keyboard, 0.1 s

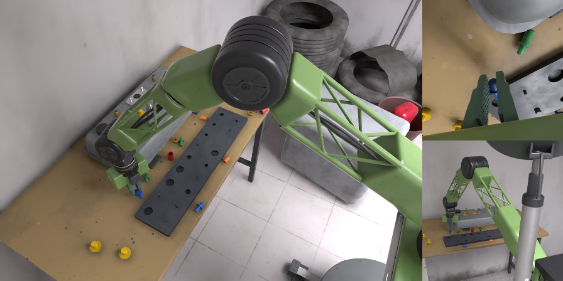R -237 906 527, 5 100 -6, 76 0 65, 13. Camera 933, 0 77 63, 100 0 0

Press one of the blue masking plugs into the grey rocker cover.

> a2 r21 w6 e7 x13
